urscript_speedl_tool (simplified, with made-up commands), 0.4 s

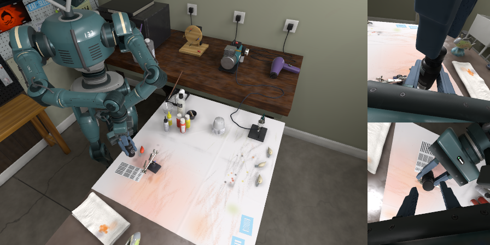R -259 725 598, -1 100 0, -14 0 99, 46. L -251 805 588, 58 34 -74, -79 -1 -62, 30. Camera 1723, -1 73 69, 100 2 0

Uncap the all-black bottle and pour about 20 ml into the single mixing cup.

right: speedl(in_tool([-0.003, -0.001, 0.038, 0.00, 0.00, 0.15]), a=5)
right: rq_move(169)
left: speedl(in_tool([0.001, 0.001, -0.001, 0.00, 0.00, 0.00]), a=5)
left: rq_move(208)
